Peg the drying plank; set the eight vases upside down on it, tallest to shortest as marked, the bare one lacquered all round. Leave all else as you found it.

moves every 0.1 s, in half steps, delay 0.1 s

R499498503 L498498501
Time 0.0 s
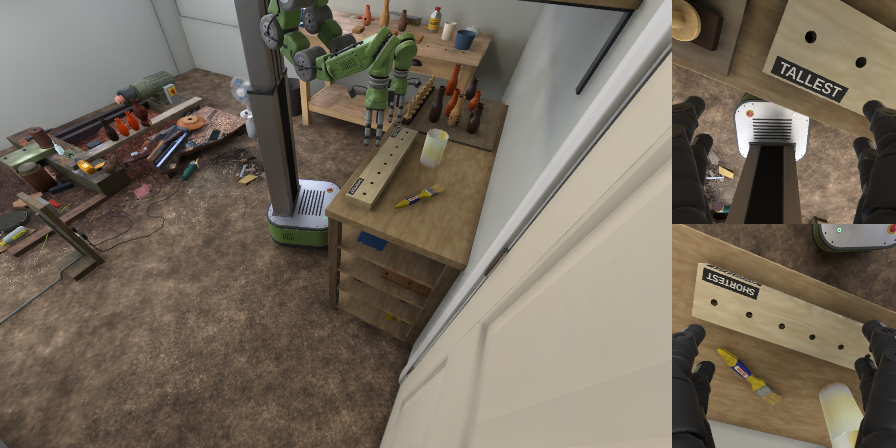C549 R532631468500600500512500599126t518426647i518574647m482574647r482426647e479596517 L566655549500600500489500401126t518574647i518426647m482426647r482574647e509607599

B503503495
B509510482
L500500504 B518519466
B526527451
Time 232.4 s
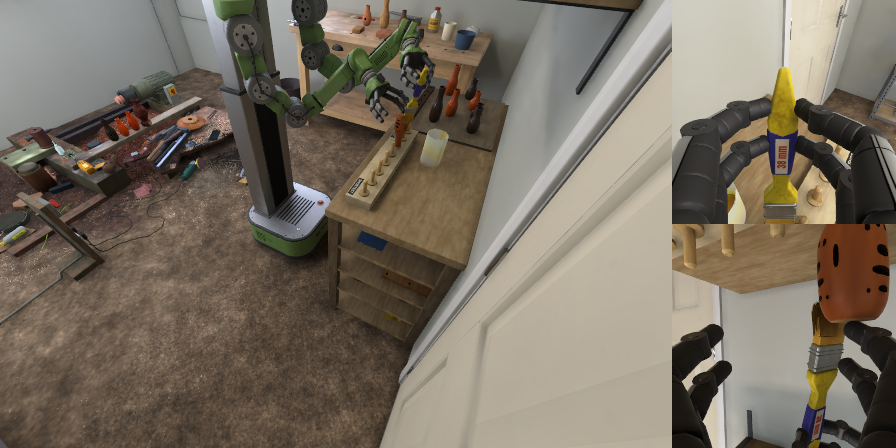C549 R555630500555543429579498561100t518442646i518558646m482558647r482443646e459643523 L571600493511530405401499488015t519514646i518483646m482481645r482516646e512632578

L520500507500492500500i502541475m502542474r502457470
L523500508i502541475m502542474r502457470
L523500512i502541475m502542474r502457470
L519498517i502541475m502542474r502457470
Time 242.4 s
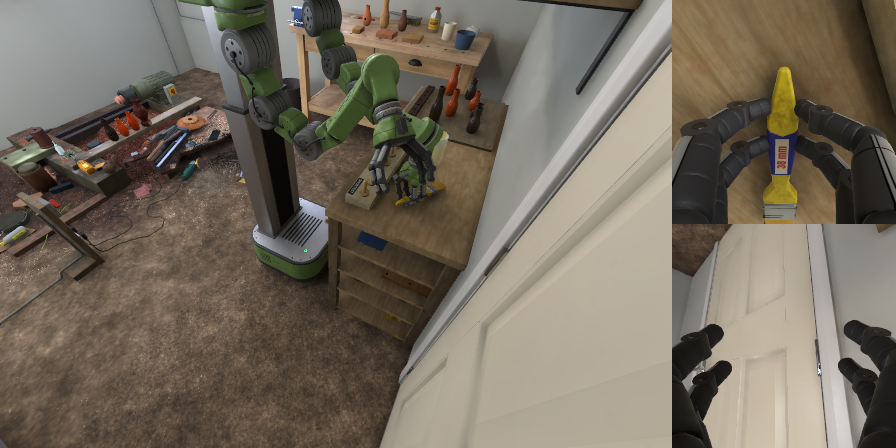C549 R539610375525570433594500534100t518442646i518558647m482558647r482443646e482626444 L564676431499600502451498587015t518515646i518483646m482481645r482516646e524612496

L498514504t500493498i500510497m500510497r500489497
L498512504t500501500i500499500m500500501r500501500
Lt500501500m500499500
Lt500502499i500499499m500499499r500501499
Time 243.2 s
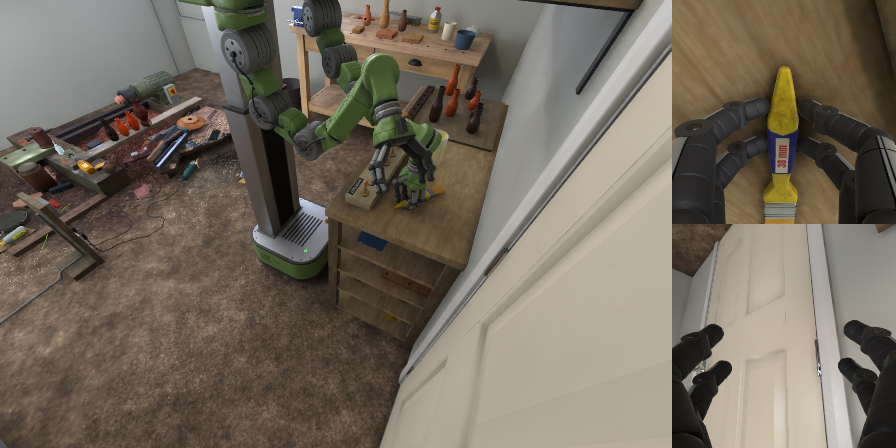C549 R539611375525570433594500534100t518442646i518558647m482558647r482443646e482626444 L564679431499600502451498587025t519520646i518479646m482477646r482520646e524612496

Lm500494500r500507500
Li500498500m500500501
L501498506
hold
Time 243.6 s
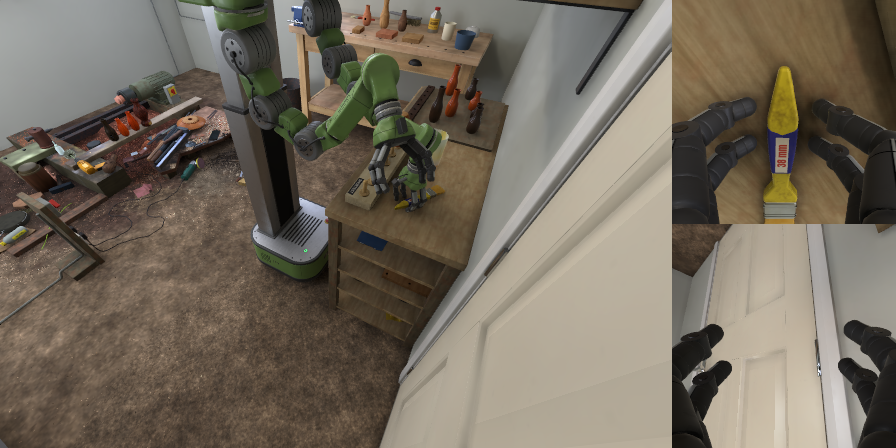C549 R539610375525570433594500534100t518442646i518558647m482558647r482443646e482626444 L564679431499600502451498587046t519531646i518469646m482468646r482531646e524612496

Lm500501500
hold
hold
L498488504
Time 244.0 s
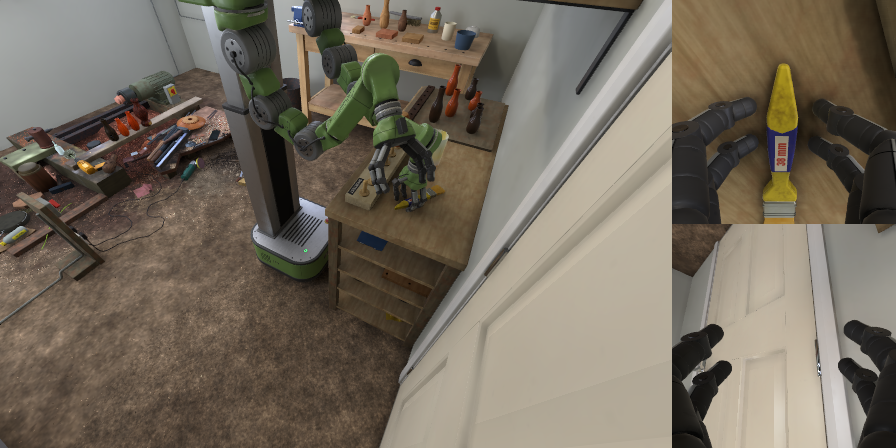C549 R539610375525570433594500534100t518442646i518558647m482558647r482443646e482626444 L565679431499600502451498587046t519531646i518469646m482469647r482531646e524612496

L498478504
L498468504
L498464504
L498470504
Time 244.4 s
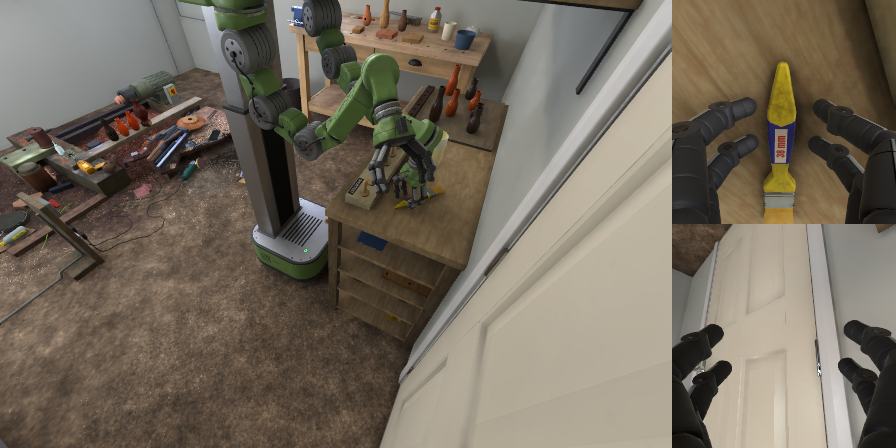C549 R539611375525570433594500534100t518442646i518558647m482558647r482443646e482626444 L564675431499600501451498587046t519531646i518469646m482469647r482531646e524612496

L498476501
L499486503
L499494503
hold
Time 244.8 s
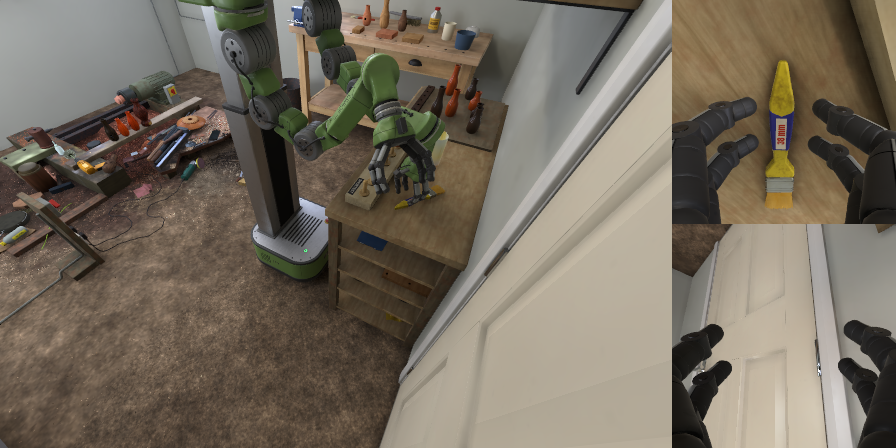C549 R539610375525570433594500534100t518442646i518558647m482558647r482443646e482626444 L564671431499600502451498587046t519531646i518469646m482469647r482531646e524611496

hold
R499496503
R499490503e502490499 L498490504e502494499
R499478503e500478500 L498478504e502482499
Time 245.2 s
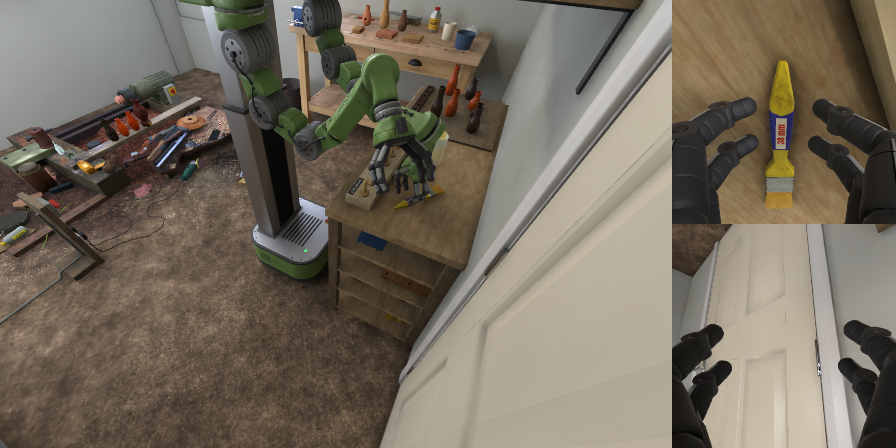C549 R539610375525570433594500534100t518442646i518558647m482558647r482443646e482626444 L564671431499600502451498587046t519531646i518469646m482469647r482531646e524610496

R498466504e502468499 L499466503e502470499
R498458504e505462497 L498458505e503466498
R499460503e505462497 L498460505e502464499
R499462503e503464498 L499462503e503462498
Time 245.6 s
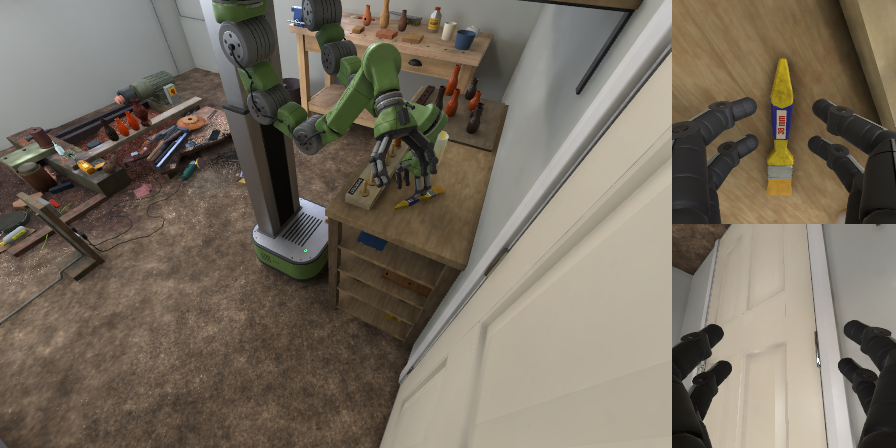C549 R539604375525570433594500534100t518442646i518558647m482558647r482443646e482620444 L564664431499600502451498587046t519531646i518469646m482469647r482531646e524606496

R499466503e503466498 L499464503e503464498
R499468503e502470499 L499468503e502466499
R498468504e502468499 L498470504e502466499
R498466505e502466499 L498466504e502466499
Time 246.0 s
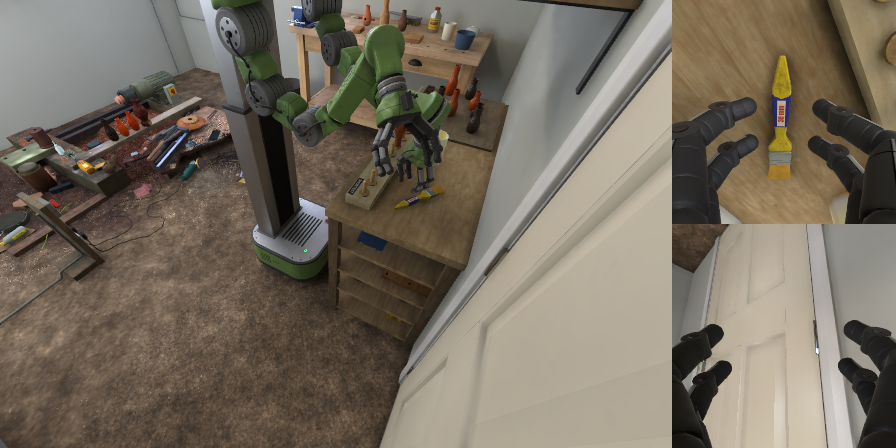C549 R539596375525570433594500534100t518442646i518558647m482558647r482443646e482612444 L564656431499600502451498587046t519531646i518469646m482469647r482531646e524598496

R498468505e502468499 L498468504e502466499
R499468503e502468499 L499468503e502466499
R499468503e502468499 L499468503e502466499
R499468503e502468499 L499468503e502466499
